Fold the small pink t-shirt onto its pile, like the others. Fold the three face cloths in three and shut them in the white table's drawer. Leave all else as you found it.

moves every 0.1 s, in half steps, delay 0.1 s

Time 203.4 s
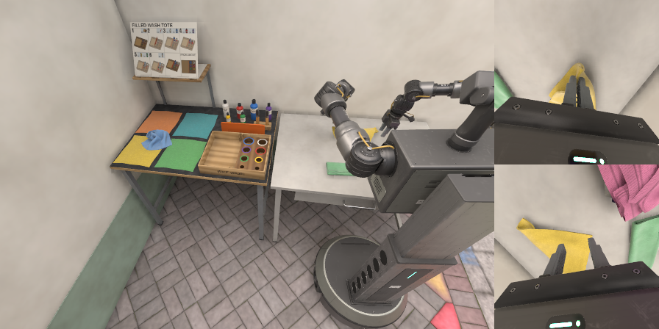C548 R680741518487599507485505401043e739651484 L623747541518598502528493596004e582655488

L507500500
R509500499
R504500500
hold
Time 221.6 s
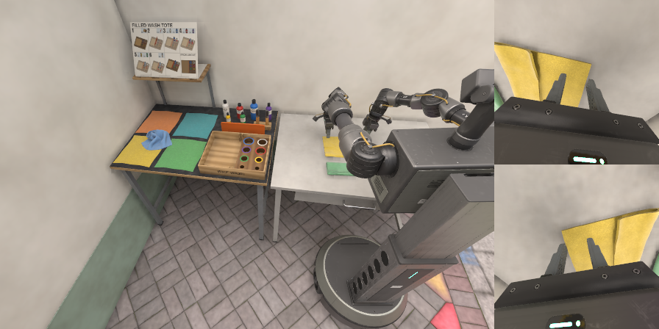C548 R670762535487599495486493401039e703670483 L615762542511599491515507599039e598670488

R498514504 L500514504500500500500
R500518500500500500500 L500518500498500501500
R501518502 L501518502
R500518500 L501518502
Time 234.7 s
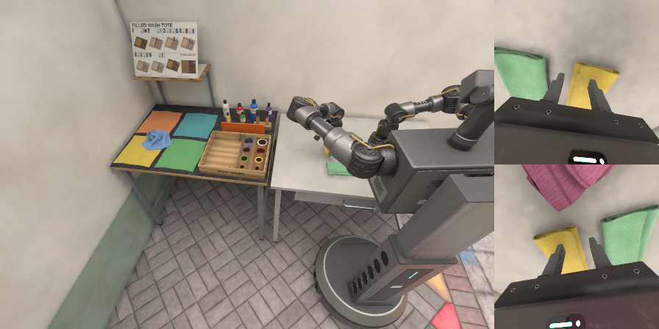C548 R664760494489599505485503401046e727666486 L610760502513599501514497599045e551664479

R498490489494500501500 L499490491494502501500
R498484492 L499482494
R500476496 L499476494
R501472497 L500474496
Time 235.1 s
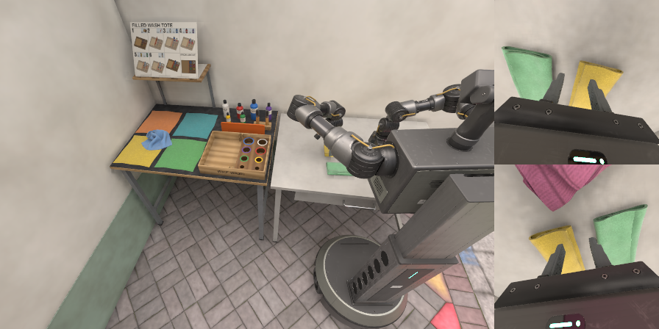C548 R663757493488599502485500401046e727664486 L609757501512599498515500599045e551662479

R501476497 L501476497
R499486498 L500484500
hold
hold
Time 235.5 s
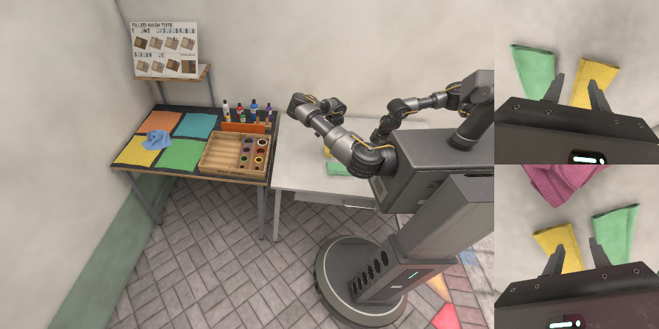C548 R663754493488599502485500401046e728662486 L609754500512599498515500599045e551660478

R503488501 L501492497
R506474499500498500500e507474500 L502482496500498500500
R512458497 L506466494
R519446496502498499500 L508456493502498499500
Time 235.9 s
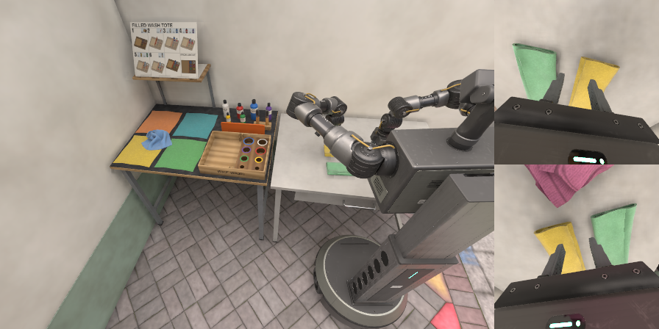C548 R665749492488599502486500401046e729657486 L610750500512599498514500599045e550657478

R523442496503498501500 L508450493503498501500e501462497
R523440496503498501500 L509448492503498501500
R533442492503498501500 L514446489504496500500
R542444491504496500500 L519444484504494500503
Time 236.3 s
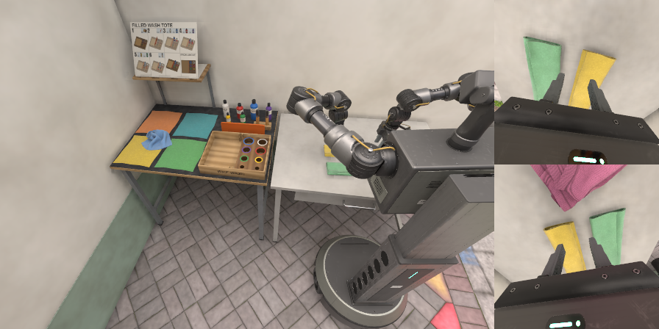C548 R670737491488599504488503401046e736649485 L612739498512599501512497599045e550650477

R556444488506494499500e555450483 L522440478506494499500
R566442486508494498503e564446478 L527436475507494500500
R572442485508494498500e572452473 L529436474507492500500
R577444484508492498500e576454467 L530436473509492499500
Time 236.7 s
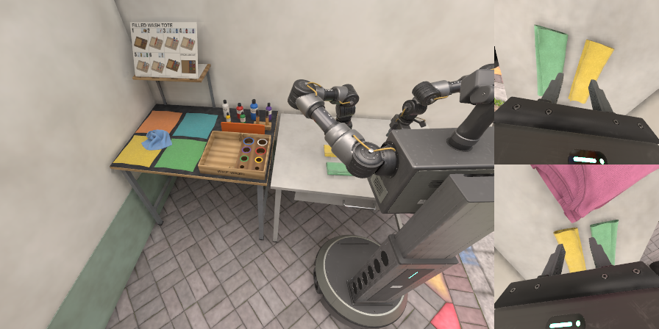C548 R683725489488599509492508401046e749639480 L617727493512599507507492599048e552641477

R572450487506492499500e567442460 L529442474508492498500
R563456488506494499500e560442457 L525450476506494499500e523446496
R546468491504496500500e546462468 L518464483504496500500e521448492
R531480493 L512476488503498501500e518460494
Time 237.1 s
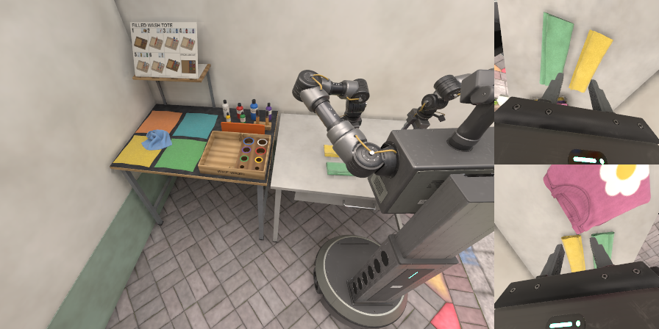C548 R696716486488598514496513401049e762629472 L622716488513598513502487599048e556631475

R515492498502498499500 L506490494500498500500e507480496
L502498499
R498500501
hold
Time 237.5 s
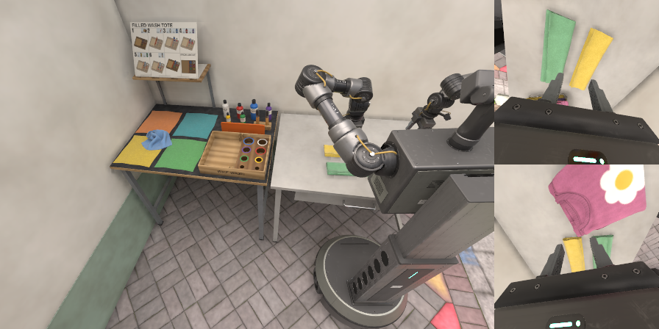C548 R698715486488598514497514401049e764628471 L623715488512598513501487599048e557628475

hold
B499500504
B498500510
B497500518
